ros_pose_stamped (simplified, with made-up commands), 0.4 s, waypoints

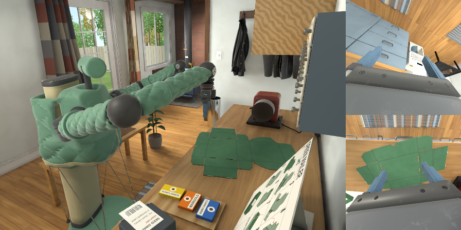R 736 -36 185, 0 1 -100, 0 100 1, 93. L 515 641 127, 30 -6 -95, 5 100 -5, 110. Base. Camera 852 -1141 570, -24 91 -34, 97 24 -4
right_pose: {position: {x: 0.7358, y: -0.0358, z: 0.1851}, orientation: {x: 0.000, y: 1.000, z: 0.006, w: 0.001}}
right_gripper: {position: 0.0930}
left_pose: {position: {x: 0.5153, y: 0.6411, z: 0.1271}, orientation: {x: 0.021, y: 0.987, z: -0.027, w: 0.155}}
left_gripper: {position: 0.1100}
base: {forward: 0.0000, left: 0.0000, turn_left: 0.000}

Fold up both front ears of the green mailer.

right_pose: {position: {x: 0.7317, y: -0.1006, z: 0.1580}, orientation: {x: 0.000, y: 1.000, z: 0.000, w: -0.001}}
right_gripper: {position: 0.0790}
left_pose: {position: {x: 0.5749, y: 0.6518, z: 0.1422}, orientation: {x: 0.085, y: 0.897, z: -0.006, w: 0.434}}
base: {forward: -0.0003, left: -0.0001, turn_left: 0.000}
